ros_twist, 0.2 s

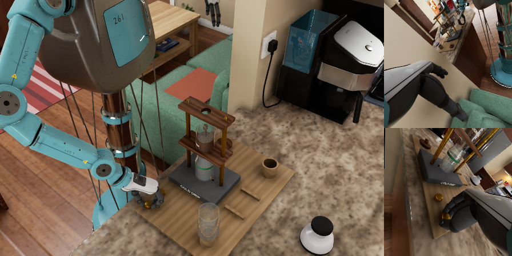R 354 -353 31, 0 0 -100, 90 44 0, 17, tips 15 31 124, 21 62 125, 4 63 125. L 200 510 244, 0 0 -100, -64 77 0, 96, tips 15 12 123, 21 -106 124, 4 -106 125. Base. Camera 772 -912 938, -32 68 -66, 91 42 -1

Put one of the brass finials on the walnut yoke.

right_twist: {linear: {x: 0.000, y: -0.001, z: 0.005}, angular: {x: 0.00, y: 0.00, z: 0.00}}
right_gripper: {position: 0.002}
right_thumb: {thumb_x: 0.000, thumb_y: 0.000, thumb_z: 0.000}
right_index: {index_x: 0.000, index_y: 0.000, index_z: 0.000}
right_middle: {middle_x: 0.002, middle_y: -0.009, middle_z: -0.004}
left_twist: {linear: {x: 0.000, y: 0.000, z: 0.000}, angular: {x: 0.00, y: 0.00, z: 0.00}}
left_gripper: {position: 0.096}
left_thumb: {thumb_x: 0.000, thumb_y: 0.000, thumb_z: 0.000}
left_index: {index_x: 0.000, index_y: 0.000, index_z: 0.000}
left_middle: {middle_x: 0.000, middle_y: 0.000, middle_z: 0.000}
cmd_vel: {linear: {x: 0.000, y: 0.000}, angular: {z: 0.00}}
